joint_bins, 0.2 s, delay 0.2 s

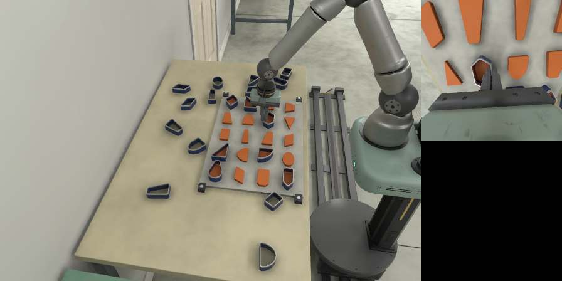R joints 27 28 25 119 -20 37 -79, 475 -50 35, 0 -1 -100, 100 0 0, 1. Torso joints 507. Base. Camera 441 1004 915, 17 -70 -69, -98 -19 -5

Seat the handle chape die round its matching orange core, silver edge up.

128 128 128 128 128 128 128 41 128 128 128 128
